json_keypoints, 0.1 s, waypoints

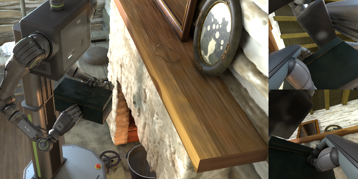R 161 -102 1033, 13 99 -3, 43 -3 90, 0, tips 13 54 146, 24 66 150, 3 60 149, -15 58 145, -33 60 130. L 167 50 1023, 0 -100 0, 1 0 -100, 114, tips 17 20 143, 25 -131 144, 5 -131 147, -14 -131 142, -33 -123 122. Camera 917 -1396 2388, -25 74 -63, 93 37 7
{"right": {"points": [145.6, -220.9, 1036.8, 157.0, -101.8, 1023.8, 165.5, -102.3, 1041.9], "thumb": [13.3, 54.2, 145.8], "index": [23.8, 65.6, 150.2], "middle": [3.3, 60.4, 149.0], "ring": [-14.9, 57.6, 144.9], "little": [-32.6, 59.7, 130.3]}, "left": {"points": [167.0, 169.6, 1023.6, 167.9, 49.7, 956.3, 166.8, 49.5, 1090.5], "thumb": [17.2, 20.5, 143.4], "index": [25.0, -131.2, 143.5], "middle": [4.9, -130.8, 146.8], "ring": [-14.5, -130.7, 142.3], "little": [-32.7, -123.2, 122.2]}}

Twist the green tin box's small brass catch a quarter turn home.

{"right": {"points": [145.1, -220.8, 1034.7, 158.7, -101.8, 1022.7, 164.4, -102.2, 1041.9], "thumb": [22.3, 85.7, 128.5], "index": [23.4, 41.0, 139.2], "middle": [5.2, 50.6, 143.6], "ring": [-14.9, 57.5, 144.9], "little": [-32.7, 59.6, 130.3]}, "left": {"points": [165.8, 168.9, 1023.9, 165.6, 48.8, 956.9, 165.9, 48.9, 1091.1], "thumb": [13.0, -10.2, 147.4], "index": [24.4, -113.7, 148.0], "middle": [5.2, -111.3, 149.5], "ring": [-13.4, -119.1, 145.0], "little": [-33.5, -124.6, 121.6]}}
